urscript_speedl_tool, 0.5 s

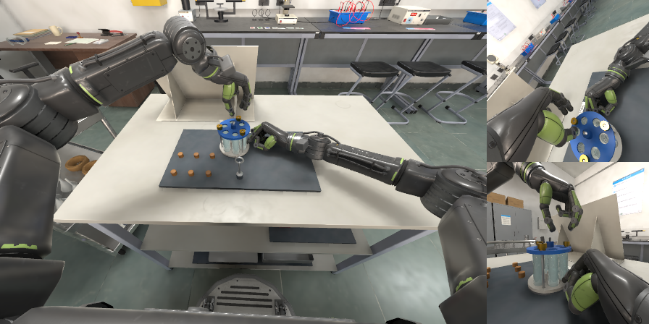R 19 399 450, -83 56 1, -36 -55 75, 0, tips 21 44 81, 17 51 125, 6 43 74, -10 41 66, -22 39 60. L -18 277 467, 5 100 5, -72 7 -69, 30, tips 15 -24 124, 23 -70 125, 7 -70 125, -10 -40 66, -22 -39 59. Base. Head 2 48. Camera 1275, 0 74 67, 100 0 0

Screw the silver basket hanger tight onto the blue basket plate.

speedl(in_tool([0.001, 0.000, 0.000, 0.00, 0.00, 0.00]), a=5) # right
rq_move(254) # right
set_thumb([0.000, 0.000, 0.000]) # right
set_index([0.000, 0.000, 0.000]) # right
set_middle([0.000, 0.000, 0.000]) # right
set_ring([0.000, 0.000, 0.000]) # right
set_little([0.000, 0.000, 0.000]) # right
speedl(in_tool([0.149, 0.132, -0.017, -0.19, 0.01, -0.69]), a=5) # left
rq_move(156) # left
set_thumb([0.000, 0.000, 0.000]) # left
set_index([0.000, 0.000, 0.000]) # left
set_middle([0.000, 0.000, 0.000]) # left
set_ring([0.000, 0.000, 0.000]) # left
set_little([0.000, 0.000, 0.000]) # left
set_base([0.000, 0.000, 0.000])
set_head([0.00, 0.00])
